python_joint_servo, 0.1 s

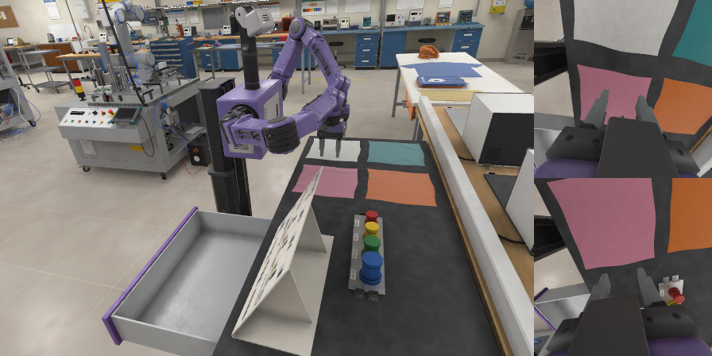R joints 105 43 87 122 -41 -110 24, 387 -100 970, 0 0 -100, 100 0 0, 50. L joints 160 13 33 123 -13 -59 154, 387 104 972, 0 0 -100, 100 0 0, 50. Torso joints 697. Base. Camera 535 -1202 1502, -31 81 -50, 95 31 -7
right.servo_j([1.826, 0.754, 1.522, 2.133, -0.722, -1.923, 0.425])
right.gripper.move(0.050)
left.servo_j([2.791, 0.235, 0.577, 2.139, -0.223, -1.034, 2.683])
left.gripper.move(0.050)
torso.move(0.697)
base.move(0.000, 0.000, 0.000)

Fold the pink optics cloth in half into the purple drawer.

right.servo_j([1.825, 0.758, 1.522, 2.136, -0.723, -1.922, 0.423])
left.servo_j([2.789, 0.232, 0.578, 2.137, -0.222, -1.033, 2.684])
base.move(0.000, 0.000, 0.019)
